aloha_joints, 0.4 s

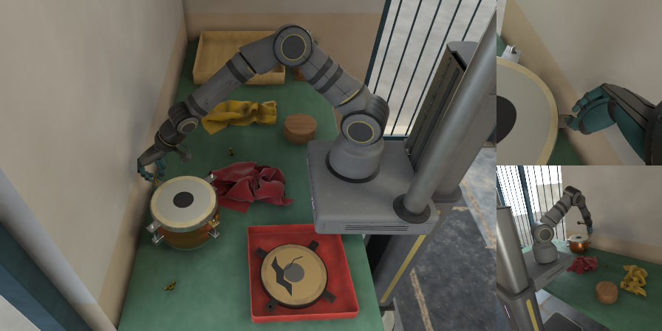R joints 24 45 33 90 -45 18 20, 615 36 168, 0 -4 -100, 98 22 0, 12, tips 18 28 104, 18 53 105, 3 50 104. Torso joints 587. Base. Camera 339 726 945, 1 -69 -73, -100 -2 0
[0.412, 0.777, 0.578, 1.569, -0.791, 0.321, 0.347, 0.14, 0.018, 0.028, 0.104, 0.018, 0.053, 0.105, 0.003, 0.050, 0.104, 0.587, 0.000, 0.000, 0.000]

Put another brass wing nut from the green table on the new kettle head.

[0.551, 0.709, 0.723, 1.650, -0.743, 0.353, 0.193, 0.14, 0.013, 0.027, 0.105, 0.018, 0.053, 0.105, 0.003, 0.052, 0.105, 0.587, 0.000, 0.000, 0.000]
